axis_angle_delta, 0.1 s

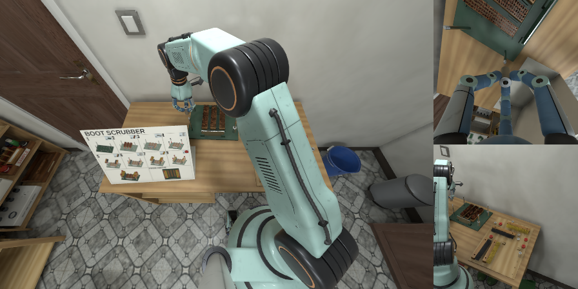R 512 357 213, 0 2 -100, -100 0 0, 17, tips 0 -17 146, 14 8 146, -14 8 146. Base. Head 0 62. Camera 34 210 741, 47 0 -88, 0 -100 0

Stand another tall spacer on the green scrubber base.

position: 0.1 0.0 -0.9; rotation: -0.71 0.00 0.71 0.7; gripper: 0.2; thumb: 0.0 0.6 -0.3; index: -0.8 -0.4 -0.4; middle: 0.8 -0.5 -0.4
base: 0.0 0.0 0.0
